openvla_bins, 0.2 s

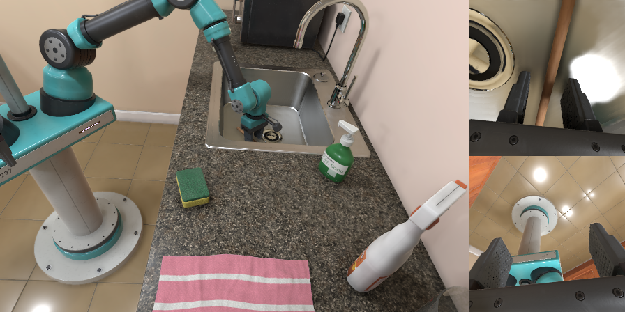R -394 28 406, -8 70 71, -57 55 -61, 94. L 75 -74 1090, -2 76 65, -77 41 -49, 40. Camera 1475, 8 -70 -71

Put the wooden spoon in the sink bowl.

128 128 128 128 128 128 255 129 113 113 128 127 129 108
